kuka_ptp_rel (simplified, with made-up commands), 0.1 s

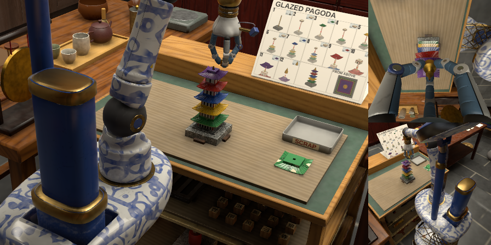R joints 16 16 10 90 -3 75 -155, 504 -64 1093, -1 -1 -100, -86 51 0, 19, tips 0 -18 146, 16 9 146, -13 8 146. Torso joints 523. Base. Camera -944 -722 1777, 76 42 -50, 50 -87 4

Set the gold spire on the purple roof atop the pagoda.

PTP_REL {A1 -0.95, A2 0.04, A3 0.44, A4 0.22, A5 -0.12, A6 -0.23, A7 1.42}
GRIP(4.2)
